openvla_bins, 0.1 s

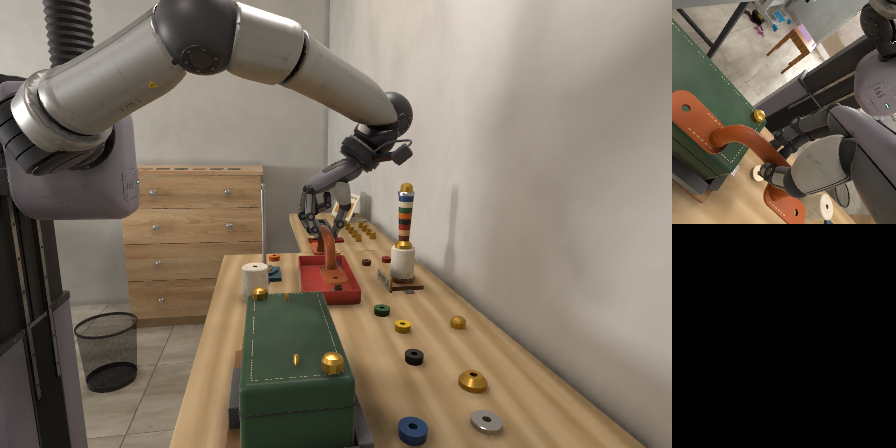R -16 11 634, -2 98 22, -99 1 -15, 11, tips 13 27 104, 20 51 105, 5 51 105, -9 36 47. Base. Camera 1168, 2 -98 -21

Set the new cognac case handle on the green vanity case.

128 128 128 128 128 128 0 128 128 128 128 128 128 128 128 128 128 128 128 109 128 128
